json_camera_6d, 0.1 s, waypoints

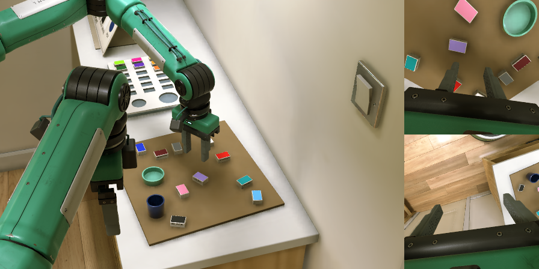R -144 107 912, 1 79 62, -13 -61 78, 110. L -15 43 1407, 1 78 62, -80 -37 48, 45. Camera 974, -1 -79 -62
{"right": {"position": [-0.144, 0.107, 0.912], "rotation": [-0.992, 0.082, -0.095, -0.125, -0.613, 0.780], "gripper": 0.110}, "left": {"position": [-0.015, 0.043, 1.407], "rotation": [-0.604, 0.499, -0.622, -0.797, -0.367, 0.479], "gripper": 0.045}}

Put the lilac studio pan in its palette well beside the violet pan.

{"right": {"position": [-0.144, 0.107, 0.911], "rotation": [-0.992, 0.083, -0.094, -0.125, -0.613, 0.780], "gripper": 0.110}, "left": {"position": [-0.005, 0.079, 1.384], "rotation": [-0.632, 0.485, -0.605, -0.775, -0.380, 0.506], "gripper": 0.045}}
